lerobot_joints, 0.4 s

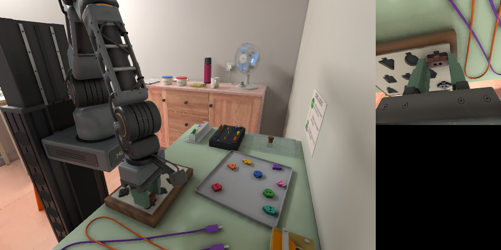R joints 31 26 123 0 31 -25, 378 -195 58, 0 0 -100, -11 -99 0, 34. Torso joints 468. Base. Camera 586 -482 377, -31 87 -39, 94 33 -2
{"j1.pos": 31.4, "j2.pos": 26.0, "j3.pos": 123.1, "j4.pos": -0.3, "j5.pos": 31.0, "j6.pos": -24.5, "grip.pos": 36, "t1.pos": 467.5, "forward.pos": 0.0, "left.pos": 0.0, "turn_left.pos": 0.0}

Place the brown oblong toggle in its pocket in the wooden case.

{"j1.pos": 31.3, "j2.pos": 26.5, "j3.pos": 123.1, "j4.pos": -0.3, "j5.pos": 30.5, "j6.pos": -24.6, "grip.pos": 1, "t1.pos": 467.5, "forward.pos": 0.2, "left.pos": 0.0, "turn_left.pos": 0.0}
